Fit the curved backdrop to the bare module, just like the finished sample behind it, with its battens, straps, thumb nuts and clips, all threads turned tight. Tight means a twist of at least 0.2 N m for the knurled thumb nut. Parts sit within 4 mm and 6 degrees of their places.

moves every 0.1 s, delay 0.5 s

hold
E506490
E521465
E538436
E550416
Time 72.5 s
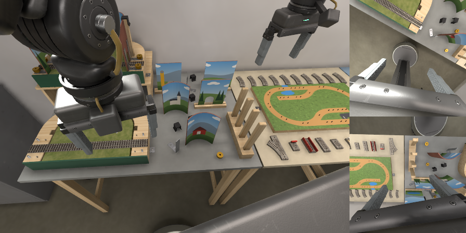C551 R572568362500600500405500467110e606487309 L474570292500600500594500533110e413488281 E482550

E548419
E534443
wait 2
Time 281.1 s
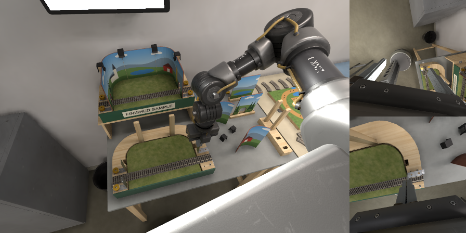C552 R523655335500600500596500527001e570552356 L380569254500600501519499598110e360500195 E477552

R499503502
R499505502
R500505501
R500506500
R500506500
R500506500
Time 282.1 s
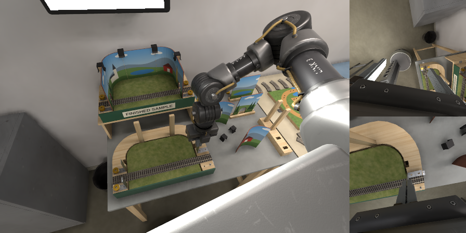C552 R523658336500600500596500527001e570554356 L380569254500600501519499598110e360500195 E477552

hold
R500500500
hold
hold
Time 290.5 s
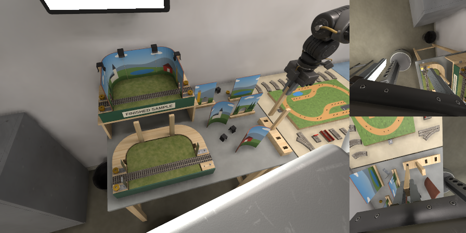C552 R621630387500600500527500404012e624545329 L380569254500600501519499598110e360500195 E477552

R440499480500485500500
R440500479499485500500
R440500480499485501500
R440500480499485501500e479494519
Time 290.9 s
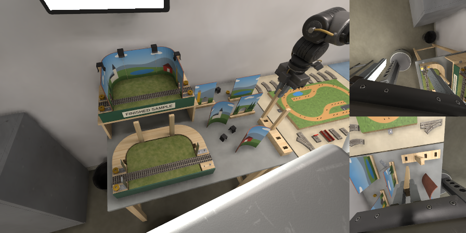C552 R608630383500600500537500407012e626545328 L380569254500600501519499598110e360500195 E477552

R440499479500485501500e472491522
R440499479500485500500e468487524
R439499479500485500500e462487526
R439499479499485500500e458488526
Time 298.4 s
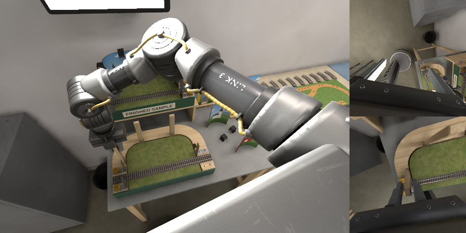C552 R443648323500600499596500527027e496550334 L380569254500600501519499598110e360500195 E477552

hold
hold
R501492500
R501483500
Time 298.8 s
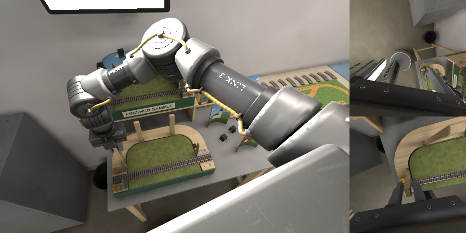C552 R443648323500600499596500527027e496550334 L380569254500600501519499598110e360500195 E477552

R501472500
R503465500500501500500
R509466502500503500500
R518475505500507500504
R532487510500512500500
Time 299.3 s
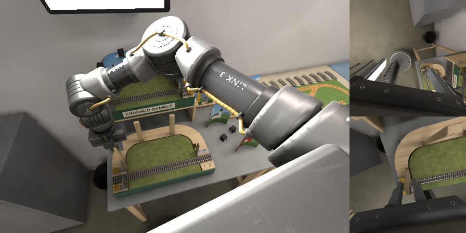C552 R443646323500600499596500527027e497549334 L381569254500600501519499598110e360500195 E477552

R544497515500516500500
R554504519500519500500e547497525
R560507522500522500500e552492523
R561506523499523500500e557493521
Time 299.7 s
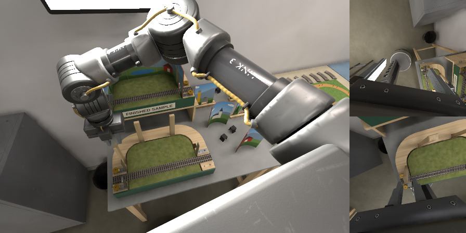C552 R446632324500600499597500524027e500540336 L381569254500600501519499598110e360500195 E477552

R561506524499523500500
R559506526500523499500
R558507528500523499500
R557507530500523499500
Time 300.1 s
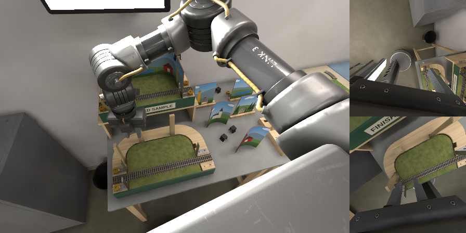C552 R464631330499600500600501499031e515538346 L380569254500600501519499598110e360500195 E477552

R558507532500523500500e560503502
R557507533500523500500
R554506534500523500500
R553506536500523499500
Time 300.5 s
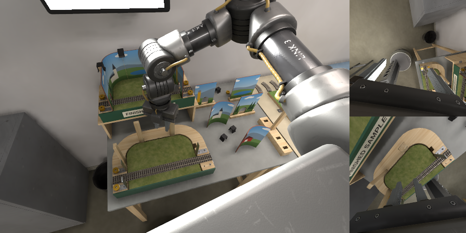C552 R489634342499600500594501466031e540538354 L380569254500600501519499598110e360500195 E477552

R552506538500522499500
R551506539500522499500
R550507540500523500500
R545506538501521500500
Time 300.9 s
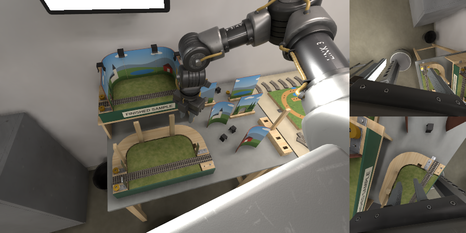C552 R513637356499600500577500436031e565540356 L380569254500600501519499598110e360500195 E477552

R541506536501519500500
R533506530501516499500
R524508524500512499500
R516508517500508500500
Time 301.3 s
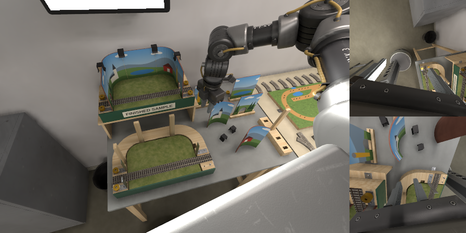C552 R535640372500600499552500415031e584543353 L380570254500600501519499598110e360500195 E477552

R510508511501505500500
R504505504
R501502501
R500500500500500500500
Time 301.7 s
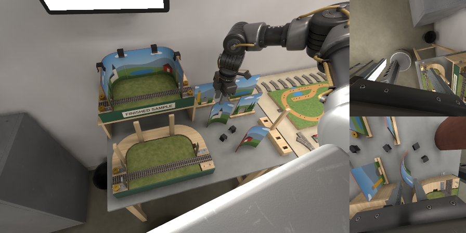C552 R550643386500600500528500404031e591546350 L380569254500600501519499598110e359500195 E477552

hold
hold
R499506500
R499513500
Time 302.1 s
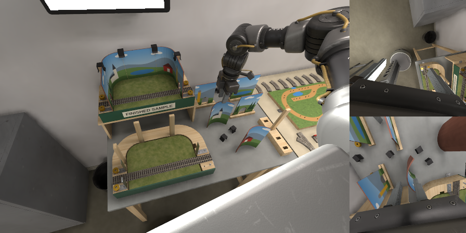C552 R554645390500600500522500403031e592549350 L380569254500600501519499598110e360500195 E477552

R500520500
R500523500500501500500
R500522500
R500517501
R500509500
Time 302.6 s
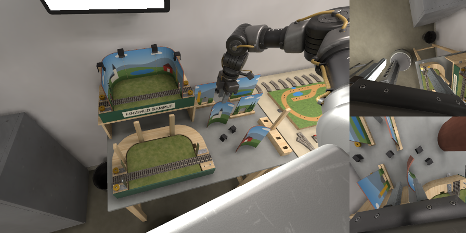C552 R554646391500600500522500403031e591549351 L380570254500600501519499598110e360500195 E477552

hold
hold
R500500500500500500470
R500500500
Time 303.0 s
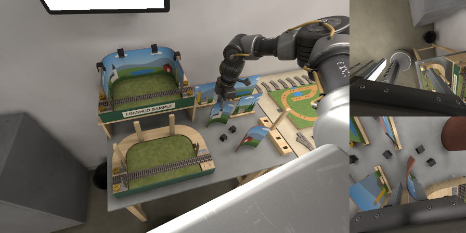C552 R554655390500600500521500402031e589555351 L380569254500600501519499598110e360500195 E477552

hold
hold
hold
hold
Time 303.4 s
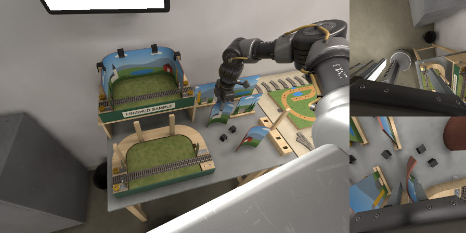C552 R554657391500600500521500402031e589556351 L380569254500600501519499598110e360500195 E477552

R500498500
R500494500e500493500
R500487500
R500476500
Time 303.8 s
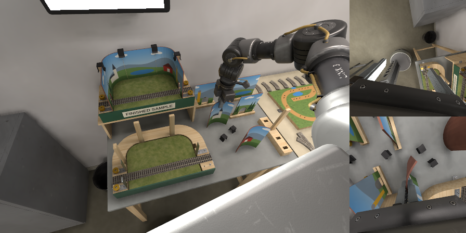C552 R554658390500600500521500402004e589556351 L380570254500600501519499598110e360500195 E477552

R500468499
R500464499
R500465499
R500472500
R500482500
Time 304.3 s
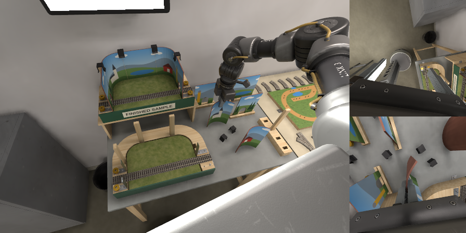C552 R554656391500600500521500402004e589554351 L380570254500600501519499598110e360500195 E477552

R500491500
hold
hold
hold
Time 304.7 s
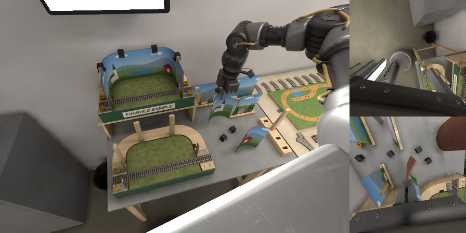C552 R554641391500600500521500402004e592547350 L380570254500600501519499598110e360500195 E477552

R494499496500498500500
R487499490500497500500
R477498483500495500500e494495502
R468497477500492500500
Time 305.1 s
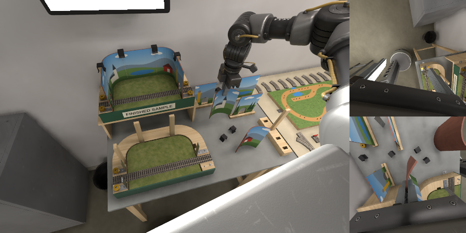C552 R554637390500600500521500402004e593544350 L380570254500600501519499598110e360500195 E477552

R459496470500489500500
R453497466500488500500
R449497464499488500500
R448497464499488500500e464496510
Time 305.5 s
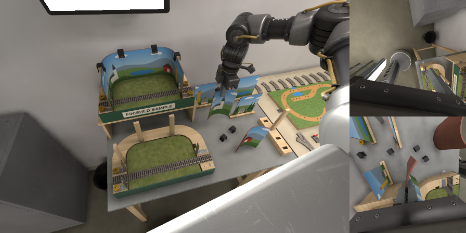C552 R550636388500600500524500403004e592544350 L380570254500600501519499598110e359500195 E477552

R447496465500487500500e460494509
R448496466500487500500e455495507
R447497466500487500500
R446496467499487500500e447494503
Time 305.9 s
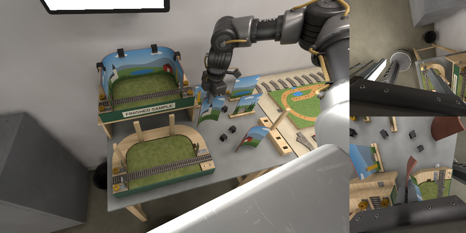C552 R533635375500600501539501408004e586542352 L380569254500600501519499598110e360500195 E477552

R445496468499487500500e442487499
R445496470500487501500e442488495
R444496472500487501500
R443496474500487500500
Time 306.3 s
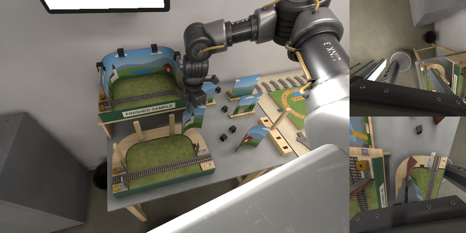C552 R511633360500600500555500417004e569540355 L380569254500600501519499598110e360499195 E477552

R443496477500488500500
R445497482500489501500
R450497488500489501500e453498481
R456498494500491500500
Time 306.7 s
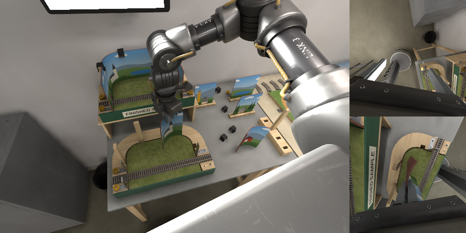C552 R488632346500600500570500429004e545537355 L380569254500600501519499598110e360500195 E477552

R466502499501493500500
R475508503501495501500
R482516506500497501500
R488521507
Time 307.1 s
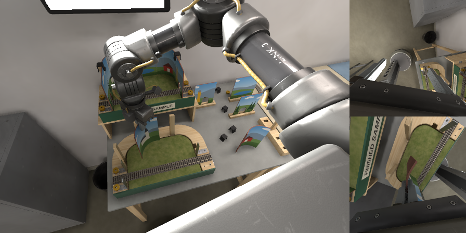C552 R465631337500600500582500442004e522537349 L381569254500600501519499598110e360500195 E477552

R491520506
R493513504
R497507502
hold
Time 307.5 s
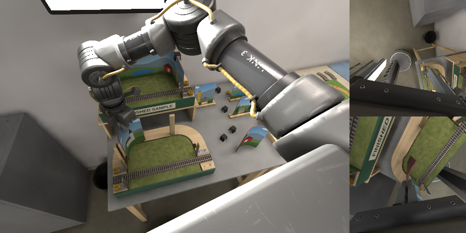C552 R451633337500600500587500450004e508538342 L381570254500600501519499598110e360500195 E477552

R501500500
hold
hold
hold
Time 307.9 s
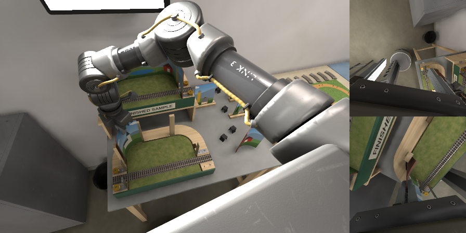C552 R447640339500600500587500451004e503544339 L381570254500600501519499598110e360500195 E477552

R499500500
R497501501
R497503502
R498504502
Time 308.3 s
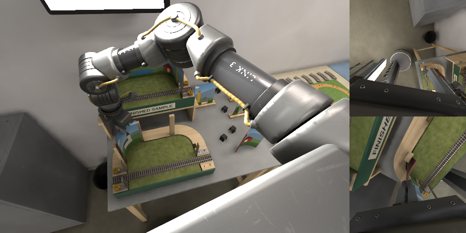C552 R447640339500600500587500451004e503545339 L380570254500600501519499598110e360500195 E477552

R499505501
R500505500
R500505500
R500505500
R500506500
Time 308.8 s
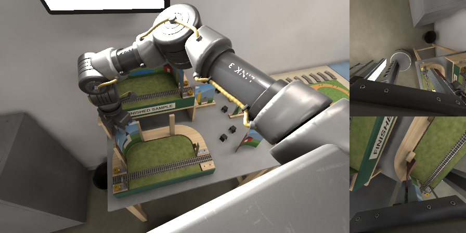C552 R446641339500600500587500451004e502545338 L380570254500600501519499598110e360500195 E477552

R500506500
R500506500
R501505500
R501505500
